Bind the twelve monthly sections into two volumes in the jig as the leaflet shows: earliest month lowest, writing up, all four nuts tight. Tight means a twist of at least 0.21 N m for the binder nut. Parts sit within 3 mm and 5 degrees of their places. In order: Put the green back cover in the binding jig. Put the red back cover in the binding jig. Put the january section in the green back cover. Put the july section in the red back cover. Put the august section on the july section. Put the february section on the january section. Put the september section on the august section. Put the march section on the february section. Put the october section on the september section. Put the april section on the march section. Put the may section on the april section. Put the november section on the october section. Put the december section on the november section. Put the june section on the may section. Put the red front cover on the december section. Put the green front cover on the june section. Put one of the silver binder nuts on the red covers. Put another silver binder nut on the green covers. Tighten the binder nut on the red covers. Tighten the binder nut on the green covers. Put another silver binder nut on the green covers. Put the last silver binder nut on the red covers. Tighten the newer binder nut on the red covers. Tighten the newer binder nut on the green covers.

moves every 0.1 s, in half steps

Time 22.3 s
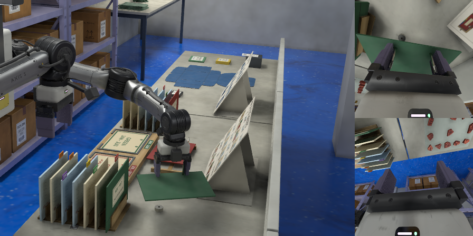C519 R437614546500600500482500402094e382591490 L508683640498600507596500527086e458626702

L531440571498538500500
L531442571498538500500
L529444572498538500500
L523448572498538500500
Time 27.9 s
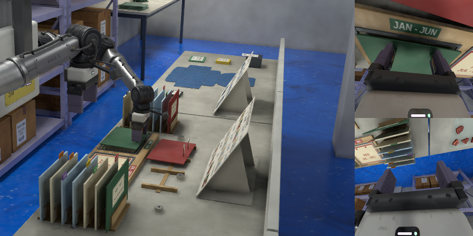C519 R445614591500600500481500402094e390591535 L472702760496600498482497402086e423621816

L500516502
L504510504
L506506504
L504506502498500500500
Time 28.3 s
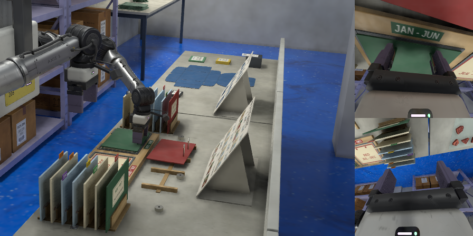C519 R445614592500600500481500402094e390591535 L473703761497600500483499401086e424622815

L502508500498500498500
L498508500498500496500
L496510500498502496500
hold
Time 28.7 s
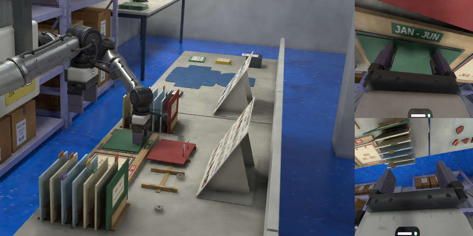C519 R445614592500600500481500402094e390591535 L473704761501600500483500401086e423622815

L494510498500500500510
hold
hold
hold
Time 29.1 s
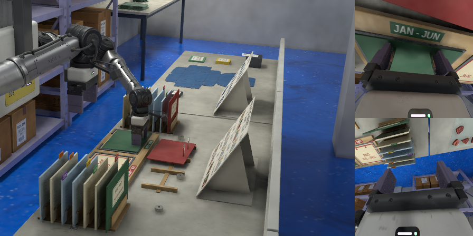C519 R445614591500600500481500402094e390591535 L472705761501600500483500401094e423622816

hold
hold
hold
L500500500
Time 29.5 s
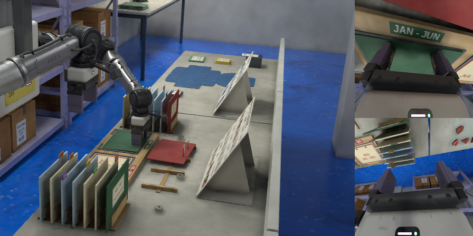C519 R445614592500600500481500402094e390591535 L473705761501600500483500401094e423622815

hold
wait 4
L500500502500500500482
hold
hold
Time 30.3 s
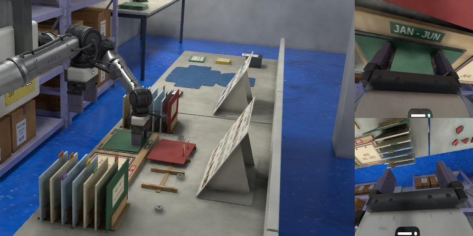C519 R445614591500600500481500402094e390591535 L473705761501600500483500401094e423622815

hold
hold
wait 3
L498500500
L496500500
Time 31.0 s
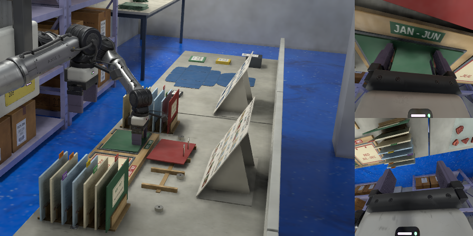C519 R445614591500600500481500402094e390591535 L473705761501600500483500401086e423622816

L494500502
L492502501500502502500
L494504502502502504500
L496506500502500506500
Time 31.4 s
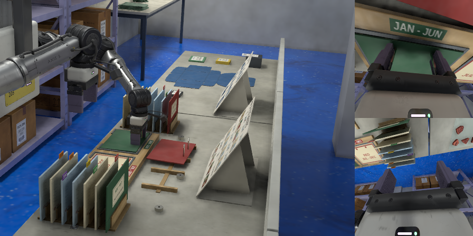C519 R445614592500600500481500402094e390591535 L471705761499600500482500402086e423622816

L500504498
L502502500500500502510
hold
hold
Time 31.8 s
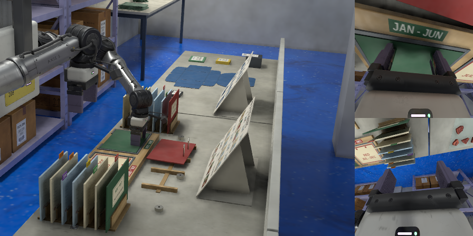C519 R445614591500600500481500402094e390591535 L471706761498600500482500402086e423623815

hold
hold
hold
hold
hold
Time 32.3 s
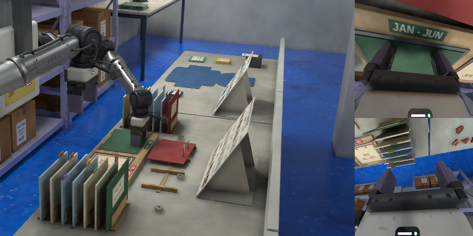C519 R445614591500600500481500402094e390591535 L471706761497600500482500402094e423623815

L500488500
L500474500
L506454498
L512438497
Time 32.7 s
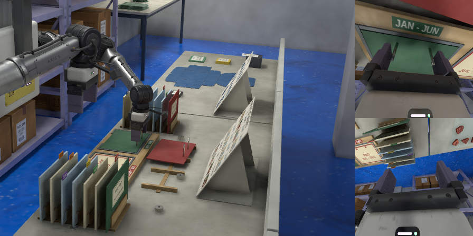C519 R445614591500600500481500402094e390591535 L472699761498600500483500402094e422621816

L531432490
L553440484
L576456476500502500500
L593470469e564500455
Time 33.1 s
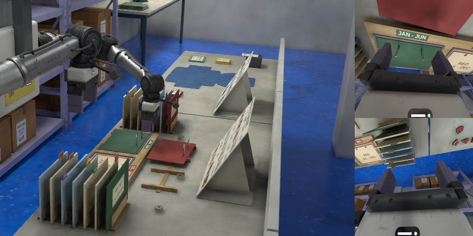C519 R445614592500600500481500402094e390591535 L485687757497600500482500402094e427619813

L601482466500502498500
L605486466500504498500
L603492466500504498500
L601496467500504496500
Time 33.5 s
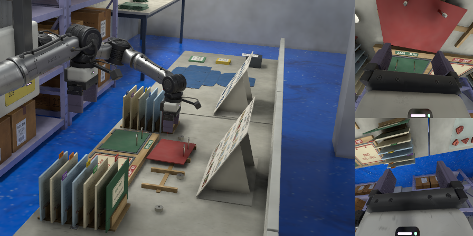C519 R445614592500600500481500402094e390591535 L507684751498600500480500402094e442621801

L588504471
L572508477500502498500
L547510486500502498500
L525512494
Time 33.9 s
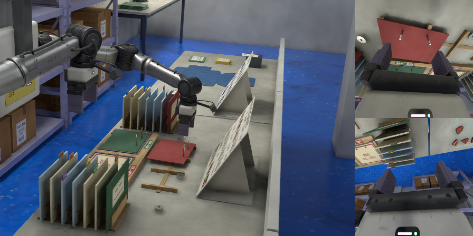C519 R445614591500600500481500402094e390591535 L521686746499600500478500402094e452623788

L510510499
Le500496498
hold
hold
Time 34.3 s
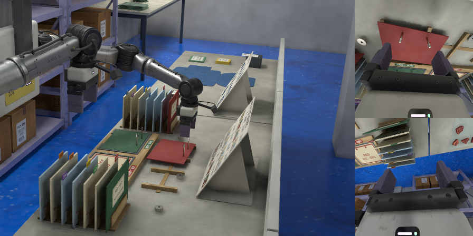C519 R445614591500600500481500402094e390591535 L521687746500600500478500402094e453623787

hold
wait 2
L498504498
L496512498500502500500
L494524498
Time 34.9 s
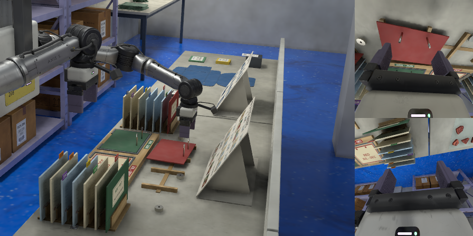C519 R445614591500600500481500402094e390591535 L521688746500600500477500403094e453624787

L494532498
L498540498
L500546498
L500548498
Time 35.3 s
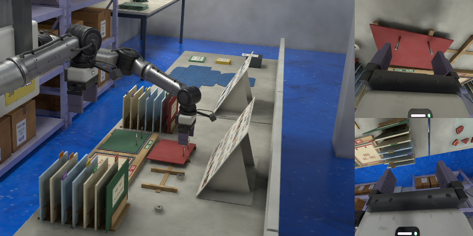C519 R445614591500600500481500402094e390591535 L520696746500600500477500403094e453628785

L498546500
L498540500
L500532502
L502522500
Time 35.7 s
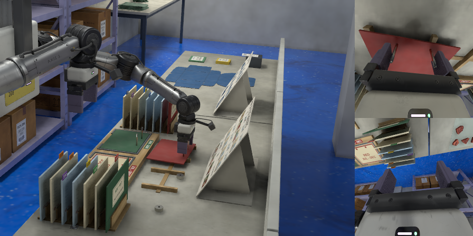C519 R445614591500600500481500402094e390591535 L520705746500600500477500403094e453632783

L502514500
hold
L498502500
L498500500500500500482
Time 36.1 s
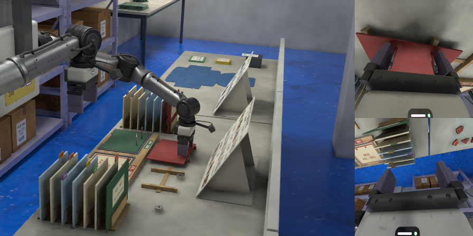C519 R445614591500600500481500402094e390591535 L520707746500600500477500403094e453633783

L500500500
hold
hold
hold
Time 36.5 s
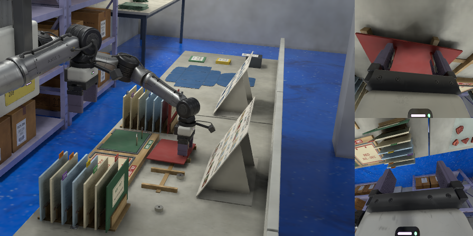C519 R445614591500600500481500402094e390591535 L520707746500600500477500403086e453633783

hold
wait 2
L500494500
L498484498e502486506
L496470494e501478510
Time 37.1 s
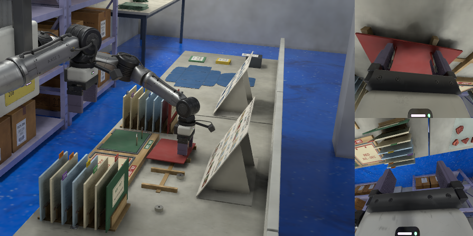C519 R445614591500600500481500402094e390591535 L520705745500600500477500403086e453632783

L491458485
L480450468
L472446450
L461446433500498500500
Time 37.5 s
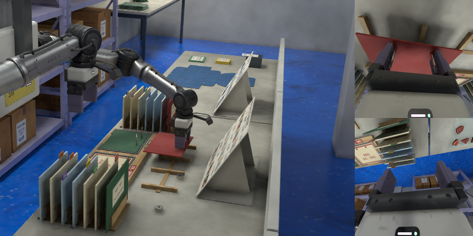C519 R445614592500600500481500402094e390591536 L516696739500600500477500403086e453627786

L452450424
L441458425500498502500
L433468431500498502500
L420478438500498502500e502490500
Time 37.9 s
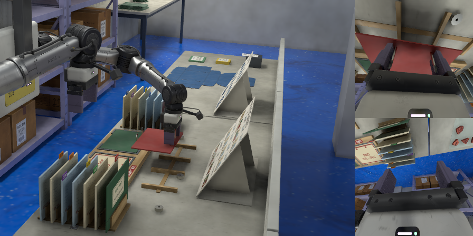C519 R445614591500600500481500402094e390591535 L504686723501600500479500402086e454624785

L412488441500498502500e500494502
L408498445500498502500e500504498
L408508447500498502500e503510492
L410518447
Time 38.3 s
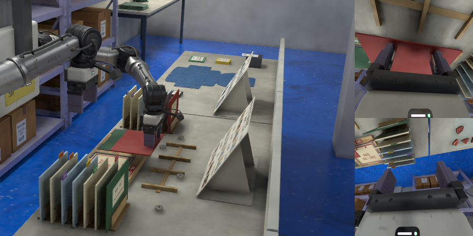C519 R445614591500600500481500402094e390591535 L486685711501600500481500402086e454625785

L412526445500498502500
L414530447
L420534450
L435532461
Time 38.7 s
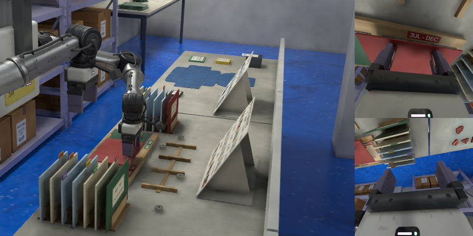C519 R445614591500600500481500402094e390591535 L468692699500600500482500402086e456631779

L452528470500498502500
L473520482
L488514493500500500500
hold
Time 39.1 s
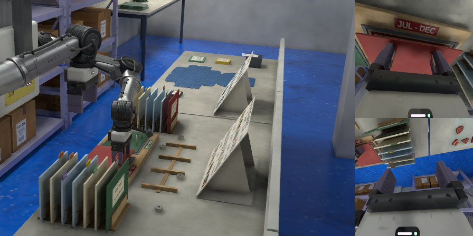C519 R445614591500600500481500402094e390591535 L461697695500600500483500402086e456635775

L500502500
hold
hold
hold
L496506500500500504500
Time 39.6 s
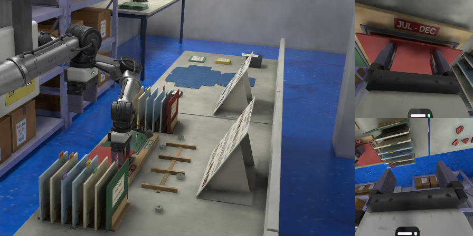C519 R445614591500600500481500402094e390591535 L461697695500600500482500402086e456635775

L492514497498500506500
L490522495498500506500
L492524497498502506500
L498520500
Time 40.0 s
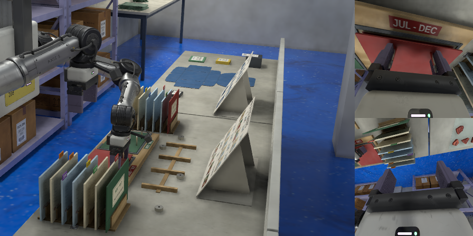C519 R445614591500600500481500402094e390591535 L459701694496600498482498402086e456638774

L504516504
L508508505
L510502507
L510500505500500498500
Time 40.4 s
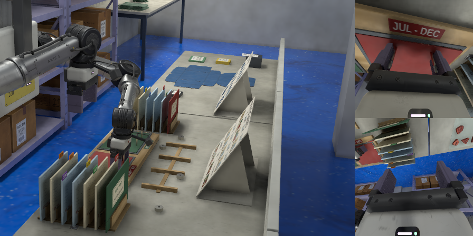C519 R444614591500600500481500402094e390591535 L459704695495600498482497402086e455639775

L510502505500500494500
L508504503503500492500
L508504501503500492500
L506502498500500494500
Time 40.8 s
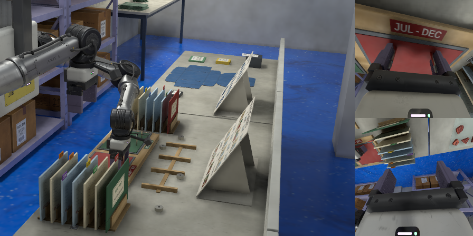C519 R444614591500600500481500402094e390591535 L459705695499600500482500402086e455639774

L504502496500500496510
hold
L504502496500500498500
hold
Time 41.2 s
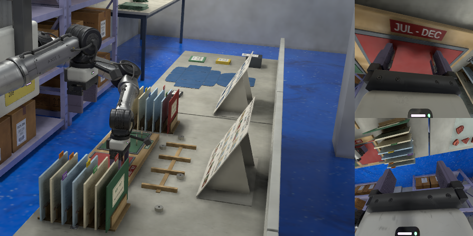C519 R445614592500600500481500402094e390591535 L460705695500600500482500402092e455639774

hold
hold
hold
hold
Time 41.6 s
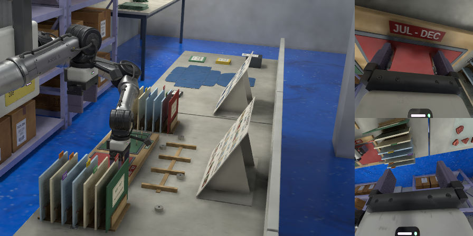C519 R445614591500600500481500402094e390591535 L460705695501600500482500402094e455640774

hold
R500496500 L500496500
R500486500e500486500 L500486502e502484500
R500472500e500472500 L500472500e500468500
R500460500e500460500 L502460500e500458500
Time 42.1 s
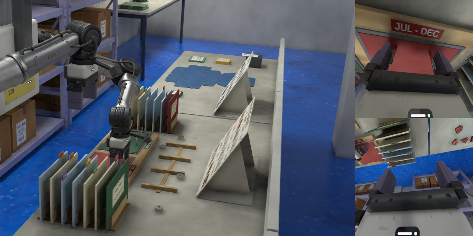C519 R445610592500600500481500402094e390588536 L460702695501600500482500402094e455636774

R500452500e500454500 L500450500e500454502
R500448500e502452502 L500448500e502452502
R500452500e502456500 L500452500e502454500
R500458500e500460500 L500460500e500458500
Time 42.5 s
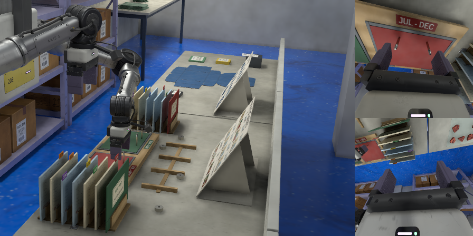C519 R445600592500600500481500402094e390578536 L460691695501600500482500402094e456626774

R500458500e500458500 L500458500e500458500
R500460500e500458500 L500458500e500460500
R500460500e500460500 L500460500e500460500
R500462500e500460500 L500462500e500460500
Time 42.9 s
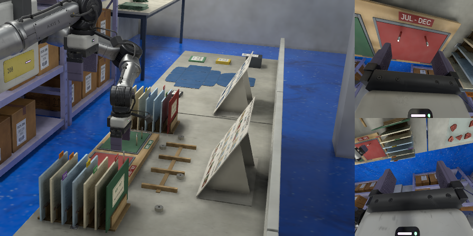C519 R445591592500600500481500402094e390570536 L460682695501600500482500402094e456617774

R500460500e500460500 L500460500e500460500
R500462500e500460500 L500460500e500462500
R500466500e500464500 L500466500e498464500
R500476500e498468498 L500478500e498470498
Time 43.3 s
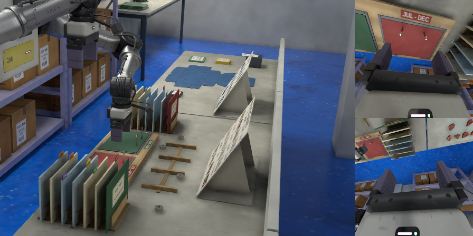C519 R445583592500600500481500402094e390561536 L460674695501600500482500402094e455609774

hold
hold
hold
L500496500
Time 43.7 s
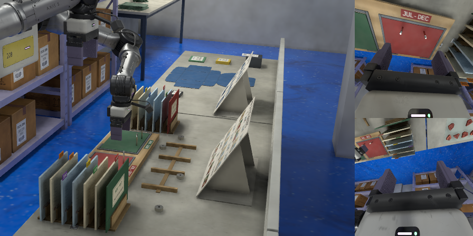C519 R445582591500600500481500402094e390559535 L460673695501600500482500402094e455607774

hold
L500502500
L500512500
L498524502
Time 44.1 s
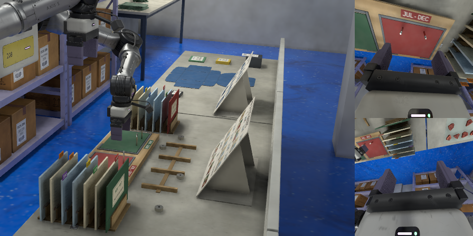C519 R445582592500600500481500402094e390559536 L460673695501600500482500402094e455608774

L498536502
L498542500
L498538500500500502500
L500528500
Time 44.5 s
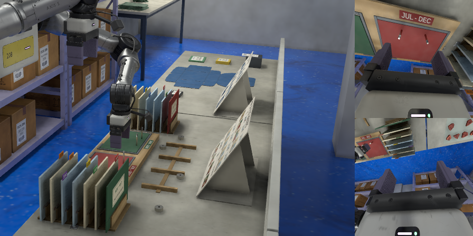C519 R445582592500600500481500402094e390559535 L460682695500600500482500402094e454612773

L500516500
hold
hold
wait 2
L500504500
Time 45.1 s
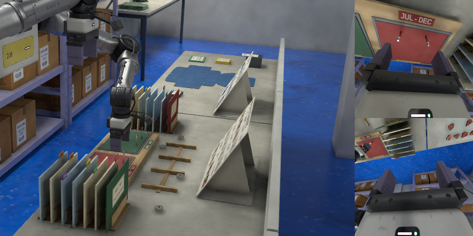C519 R445582592500600500481500402094e390559535 L460684695500600500482500402094e454613772

L502510500500500498500
L500520500
L500530498500500498500
L500540498
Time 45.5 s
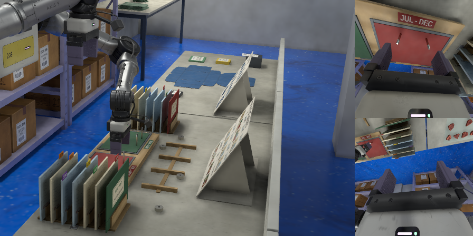C519 R445582592500600500481500402094e390559535 L460687695501600500482500402094e453615772

L500546500
L500546500
L500546500
L502540500
